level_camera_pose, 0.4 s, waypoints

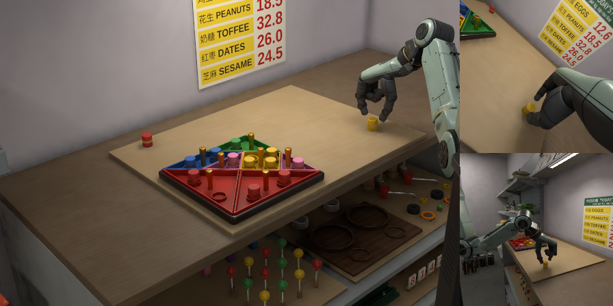R 349 663 1472, -3 100 4, -72 -5 69, 19, tips 19 29 149, 20 83 150, 8 52 89, -14 48 79. Base. Camera 726, -2 46 89, 100 4 0
R587666618497600504428495569019t500500500i500500500m500500500r500500500 B500500500

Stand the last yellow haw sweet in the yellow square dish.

R587669618497600504428495569007t500508500i502489500
